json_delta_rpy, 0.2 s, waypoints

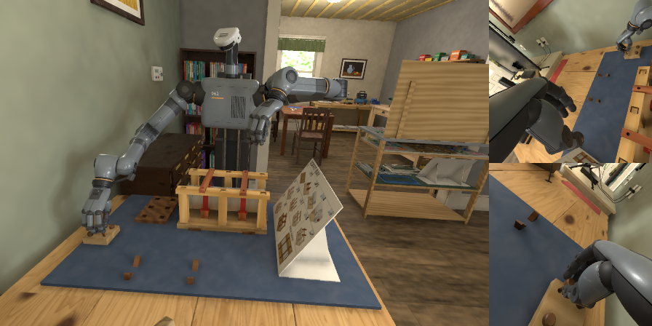R 648 -365 796, -1 1 -100, 100 4 -1, 9, tips 16 38 123, 25 62 124, 6 66 124, -14 60 121. L 541 159 1123, 1 0 -100, -81 59 -1, 36, tips 17 -21 124, 26 -73 125, 6 -73 125, -15 -73 121. Base. Camera 1332 159 1322, -94 -5 -34, -7 100 5

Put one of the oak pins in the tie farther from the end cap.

{"right": {"position": {"x": -1.5, "y": 24.3, "z": 32.5}, "rotation": {"roll": 0.0, "pitch": -0.1, "yaw": 0.0}, "grip": 0.00, "thumb": {"thumb_x": 2.8, "thumb_y": 12.2, "thumb_z": -4.4}, "index": {"index_x": -1.0, "index_y": -8.6, "index_z": -2.4}, "middle": {"middle_x": 0.0, "middle_y": -4.1, "middle_z": -1.0}, "ring": {"ring_x": 0.4, "ring_y": 0.1, "ring_z": 0.0}}, "left": {"position": {"x": -0.4, "y": 0.4, "z": 0.1}, "thumb": {"thumb_x": 0.5, "thumb_y": 0.7, "thumb_z": 0.0}, "index": {"index_x": -0.4, "index_y": 0.0, "index_z": 0.0}, "middle": {"middle_x": 0.0, "middle_y": -0.1, "middle_z": 0.0}, "ring": {"ring_x": -0.1, "ring_y": 0.4, "ring_z": 0.0}}}
